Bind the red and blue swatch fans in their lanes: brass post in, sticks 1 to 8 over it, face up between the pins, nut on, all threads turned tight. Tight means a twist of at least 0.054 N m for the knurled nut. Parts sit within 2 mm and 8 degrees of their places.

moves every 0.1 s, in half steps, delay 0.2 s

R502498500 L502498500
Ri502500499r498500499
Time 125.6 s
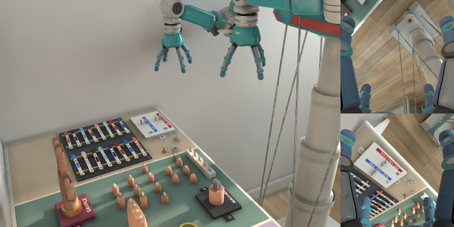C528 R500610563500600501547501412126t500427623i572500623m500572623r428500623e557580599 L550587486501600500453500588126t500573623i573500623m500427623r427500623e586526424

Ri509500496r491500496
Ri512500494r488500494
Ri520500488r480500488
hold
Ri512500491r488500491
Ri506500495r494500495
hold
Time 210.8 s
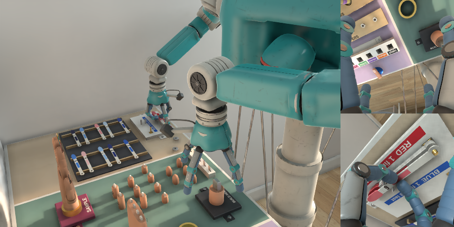C528 R484657543500600503410501456005t500491611i587500616m500509612r413500616e537566572 L517610396500600500428500570126t500573623i573500623m500427623r427500623e568545346

R500500500
hold
hold
hold
hold
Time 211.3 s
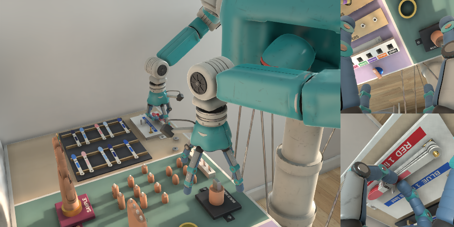C528 R484657543500600503410501456005t500491611i587500616m500509612r413500616e537566572 L517610396500600500428500570126t500573623i573500623m500427623r427500623e568545346

hold
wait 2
R502500500502500500500
R502500500504500503500
R502500500505500503500
hold
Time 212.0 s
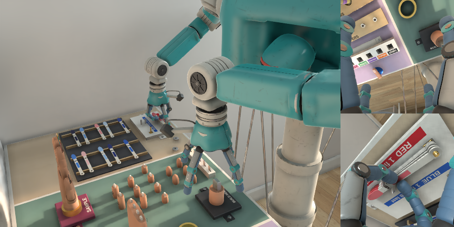C528 R484657543500600504410501456005t500491611i587500616m500509612r413500616e537566572 L517610396500600500428500570126t500573623i573500623m500427623r427500623e568545346

R500500500504500501500
hold
R500498500502500502500
hold
hold
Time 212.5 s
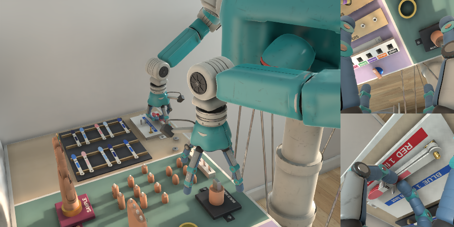C528 R484658543498600507410502456005t500491611i587500616m500509612r413500616e537567572 L517610396500600500428500570126t500573623i573500623m500427623r427500623e568545346

hold
R500498500504500501500
R500498500505500503500
R500498500505500503500
R502498500502500500500
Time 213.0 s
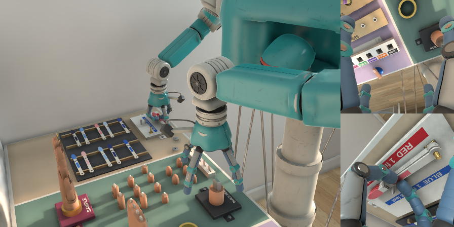C528 R484658543497599510410501456005t500491611i587500616m500509612r413500616e538568571 L517610396500600500428500570126t500573623i573500623m500427623r427500623e568545346

hold
hold
Rt500502499m500496497
Rt500501500m500499499
Rt500499500m500501500
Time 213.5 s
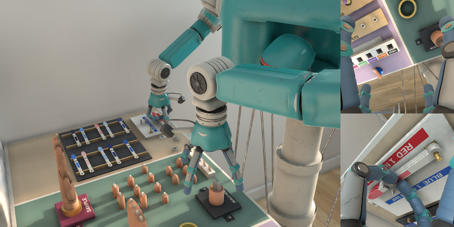C528 R484658543496599511410501456005t500491611i587500616m500509612r413500616e538568571 L517610396500600500428500570126t500573623i573500623m500427623r427500623e568545346

Rt500498500m500503500
Rt500496499m500504500
Rt500496500i504500497r496500497
Ri506500495r493500495
Rt500499500i507500495r492500494
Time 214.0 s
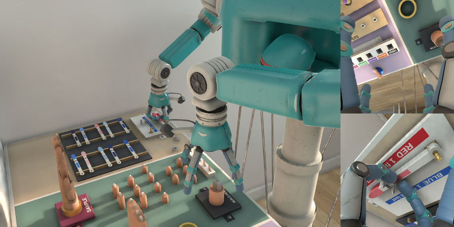C528 R484658543496599511410501456009t500489611i587500616m500511612r413500616e538568571 L517610396500600500428500570126t500573623i573500623m500427623r427500623e568545346

R500496500i506500496r494500495
R496480499i504500497r496500497
R488464498i502500498
R461468490498500498500
R433480480495500497500i503500498
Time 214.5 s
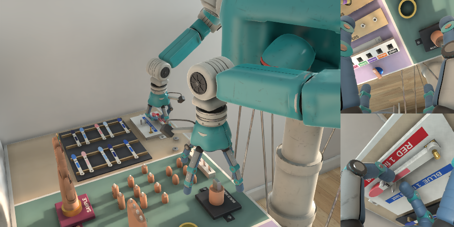C528 R484656543496599511410501456013t500487611i595500609m500513612r405500610e538567572 L517610396500600500428500570126t500573623i573500623m500427623r427500623e568545346

R411490476495500497500i502500498
R405496475495500497500i503500497
R404498472494500499500
R404498472494500499500
R403496474495500497500
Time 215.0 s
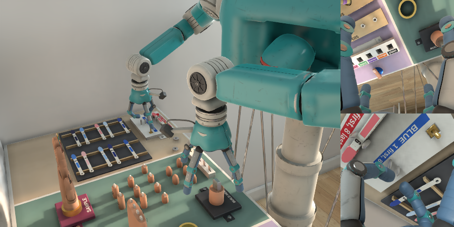C528 R465652538499600507410502456013t500487611i595500609m500513612r404500609e522569570 L517610396500600500428500570126t500573623i573500623m500427623r427500623e568545346

R407496475495500497500
R413496476494500499500
R421498478494500499500
R438508483
R454518487498500500500
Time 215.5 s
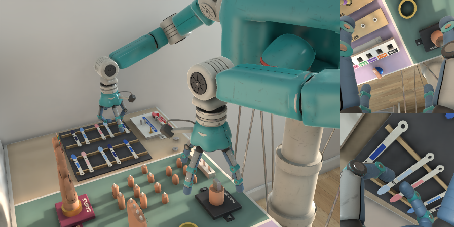C528 R440652530501600502410501456013t500487611i596500608m500513612r404500609e501575560 L517610396500600500428500570126t500573623i573500623m500427623r427500623e568545346

R475524493498502500500
R492524498
R502514500
hold
R500498500
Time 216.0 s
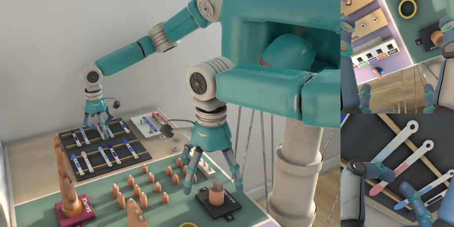C528 R429657527502600499410502457013t500487611i596500608m500513612r404500609e492580552 L517610396500600500428500570126t500573623i573500623m500427623r427500623e568545346

hold
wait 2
R502504500
R502512500500498500500
R502512500
R502508500
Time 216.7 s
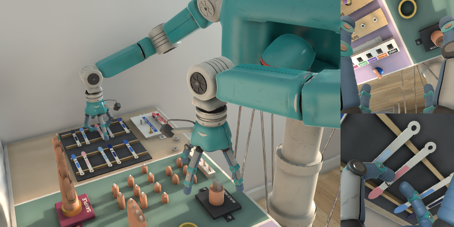C528 R429658527502600499410501457013t500487611i596500608m500513612r404500609e492580551 L517610396500600500428500570126t500573623i573500623m500427623r427500623e568545346

R502504502
hold
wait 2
R500496500t500505500m500494499
hold
Rt500505500
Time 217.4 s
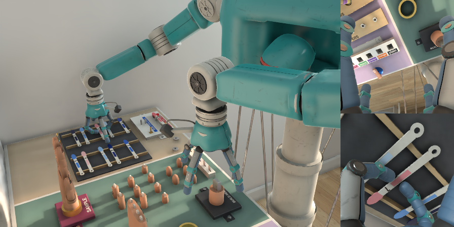C528 R429661528502600499410501456013t500487611i596500608m500513612r404500609e492582550 L517610396500600500428500570126t500573623i573500623m500427623r427500623e568545346

Rt500505500m500495500
Rt500501499i500500501m500498499
Rt500502498i497500503m500496497r502500502
R502492500t500502497i495500504m500496496r503500503
R502478500t500504498m500495497r504500503
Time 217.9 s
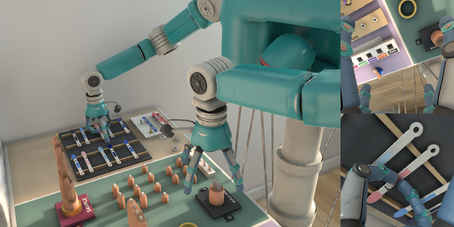C528 R429660527502600499410501456005t500491612i597500608m500509613r404500609e492581550 L517610396500600500428500570126t500573623i573500623m500427623r427500623e568545346

R509460504i497500502r503500503
R525448507
R550454516r504500503
R581476524i503500498r503500502
R602494529502500502500
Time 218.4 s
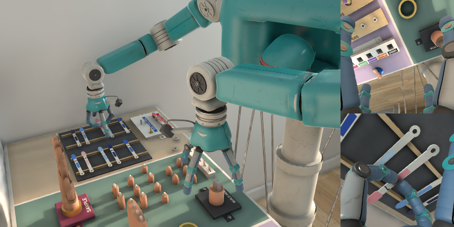C528 R431653528502600500410501456005t500491612i588500615m500509612r408500612e494577555 L517610396501600500428500570126t500573623i573500623m500427623r427500623e568545346

R608498530m500494496r502500501
R606498529r503500502e592480539
R606498529502500500500
R602498529
R595500527
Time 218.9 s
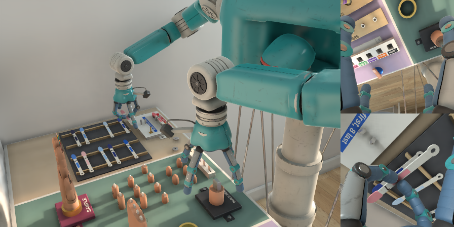C528 R457650535500600500410501456005t500491612i590500614m500509612r412500615e516570568 L517610396501600500428500570126t500573623i573500623m500427623r427500623e568545346

R579500524
R565502519502500498500
R547508511
R525516505
R509514504
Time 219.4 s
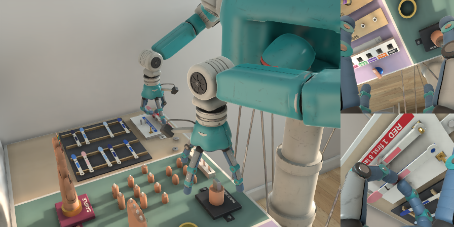C528 R482651542501600502410502456005t500491612i591500613m500509612r414500616e538563573 L517610396501600500428500570126t500573623i573500623m500427623r427500623e568545346

hold
R500500500
hold
hold
hold
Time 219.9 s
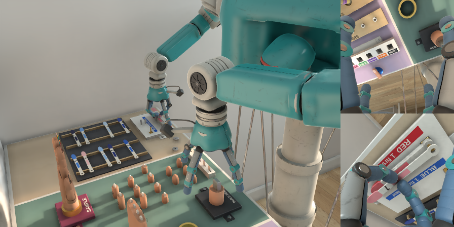C528 R484653543501600502410502456005t500491612i591500613m500509612r414500616e539564573 L517610396500600500428500570126t500573623i573500623m500427623r427500623e568545346

hold
R498498500500502502500
R498500500
R500504500
R500508500
R500510500
R502510500
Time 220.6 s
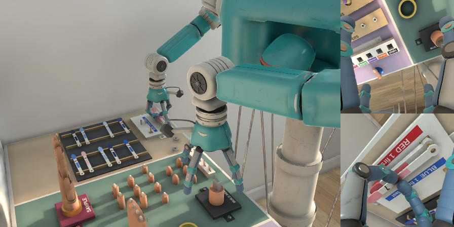C528 R484654542500600502410501457005t500491612i591500613m500509612r414500616e539565572 L517610396500600500428500570126t500573623i573500623m500427623r427500623e568545346

R502508502
R500506502
R500502500
hold
hold
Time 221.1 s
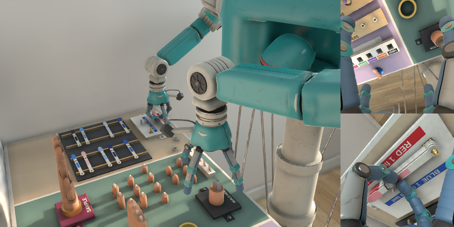C528 R484657543500600502410501457005t500491612i591500613m500509612r414500616e539567572 L517610396500600500428500570126t500573623i573500623m500427623r427500623e568545346

Rt500502498m500497498
Rt500499500m500499500
Rt500498500m500502500
Rt500497500m500503500
Rt500495500i501500499m500505500r498500498
Rt500497499i503500497m500504499r494500496
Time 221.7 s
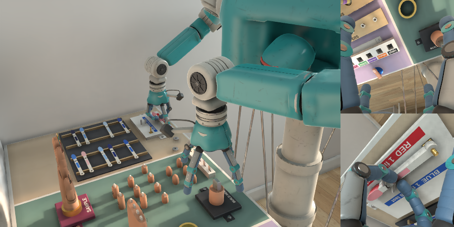C528 R484657543500600502410501457007t500490612i591500613m500510612r414500616e539567572 L517610396500600500428500570126t500573623i573500623m500427623r427500623e568545346

Ri504500497m500502499r492500494
Ri503500497r493500495
R498488498r495500496
R493472493i503500497
R476468475i503500498
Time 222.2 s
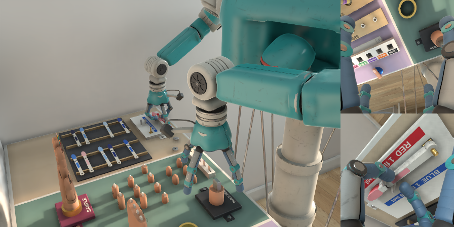C528 R484657542500600502410501457013t500487611i591500613m500513611r406500611e539567572 L517610396500600500428500570126t500573623i573500623m500427623r427500623e568545346

R456480453r499500499
R440490435
R431496425i504500496
R430496423
R430496423498500500500
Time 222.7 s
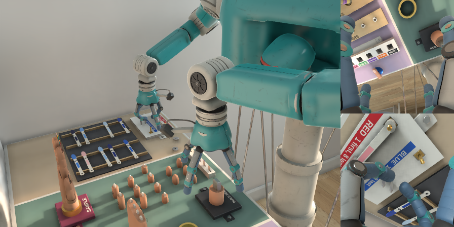C528 R473652531500600502410501457013t500487611i593500611m500513611r405500609e529570570 L517610396500600500428500570126t500573623i573500623m500427623r427500623e568545346

R429496425
R427498424
R430498423
R432496423
R429496425498500500500
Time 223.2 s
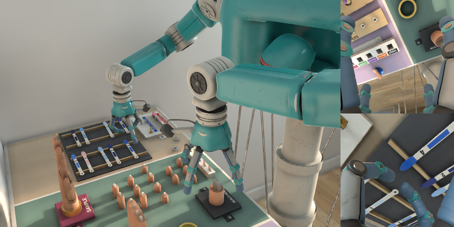C528 R454652510500600502410501457013t500487611i596500608m500513611r405500610e507581559 L517610396500600500428500570126t500573623i573500623m500427623r427500623e568545346

R429496425
R433496425
R436496430
R446502442
R458512455
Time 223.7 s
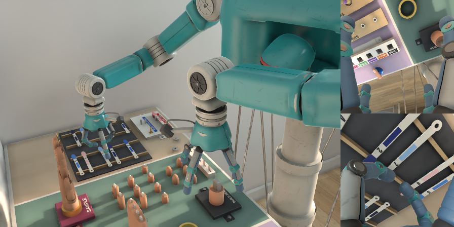C528 R435652489501600501410501457013t500487611i596500608m500513611r405500610e487588540 L517610396500600500428500570126t500573623i573500623m500427623r427500623e568545346

R473520470
R489526485
R498520498
R500508502
hold
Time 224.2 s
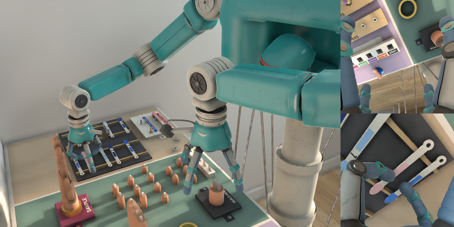C528 R426657480501600501410501457013t500487611i596500608m500513611r405500610e480591527 L517610396500600500428500570126t500573623i573500623m500427623r427500623e568545346

hold
R504504501
R504512501
R504514501
R502510500498498500500
hold
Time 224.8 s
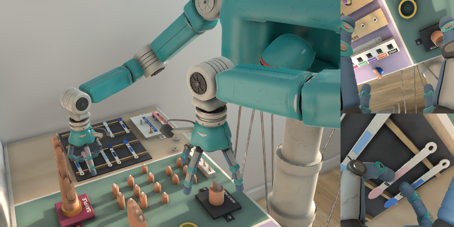C528 R426659481500600501410501457013t500487611i596500608m500513611r405500610e480592526 L517610396500600500428500570126t500573623i573500623m500427623r427500623e568545346

R502498500500500500500
hold
R502498500
hold
hold
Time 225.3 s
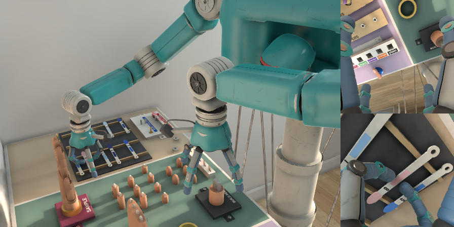C528 R427661480501600501410501456013t500487611i596500608m500513611r405500610e480592526 L517610396500600500428500570126t500573623i573500623m500427623r427500623e568545346

Rt500504500m500496500
Rt500505500m500495500
Rt500505500m500495500
Rt500505500m500495500
Rt500501499m500498499
Rt500502498i498500502m500496497r501500500
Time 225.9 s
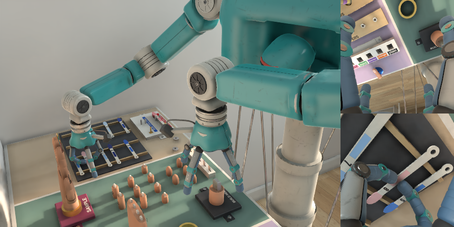C528 R427661480501600501410501456006t500491611i596500608m500510612r405500610e480592526 L517610396500600500428500570126t500573623i573500623m500427623r427500623e568545346

R500498502i497500503r502500502
R500486502t500503498i496500503m500495497r503500502
R502468502i495500504
R507450507i495500504r501500501
R515442515i496500503r504500503
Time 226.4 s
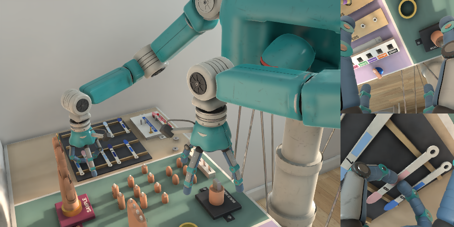C528 R427659481501600501410501456005t500491611i593500611m500509612r408500612e480592526 L517610396501600500428500570126t500573623i573500623m500427623r427500623e568545346

R537458540i496500503
R558480565502500500500r502500501
R570492577i498500502r501500501e562490578
R572496578r501500501
R572498578
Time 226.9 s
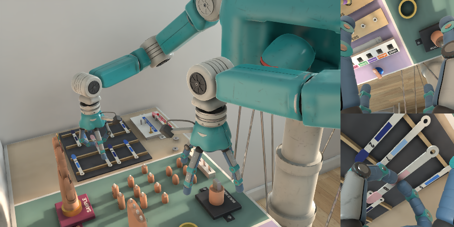C528 R436649491500600501410501456005t500491611i588500615m500509612r412500615e485588538 L517610396501600500428500570126t500573623i573500623m500427623r427500623e568545346

R572498578502500500500i501500499r499500499
R572500580i503500498
R572500580
R572500578i501500499r501500500
R572498578502500500500i501500499r502500501
